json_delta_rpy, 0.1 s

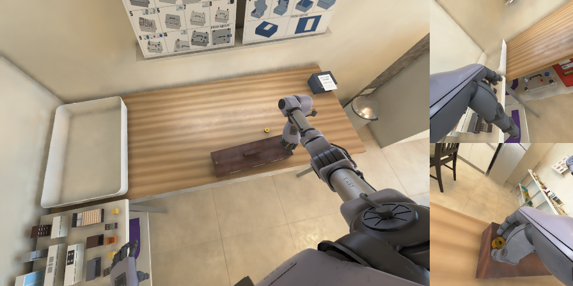R 308 -528 896, 0 0 -100, -79 61 0, 34, tips 15 22 125, 23 71 126, 5 72 125, -11 40 66, -27 37 59. L 224 271 1000, 12 0 -99, -99 0 -12, 96, tips 15 12 123, 26 -105 124, 5 -106 125, -16 -106 122, -40 -102 103. Base. Head -31 68. Camera 209 -30 1731, 33 -20 -92, -52 -85 0

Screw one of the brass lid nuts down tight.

{"right": {"grip": 0.36}}
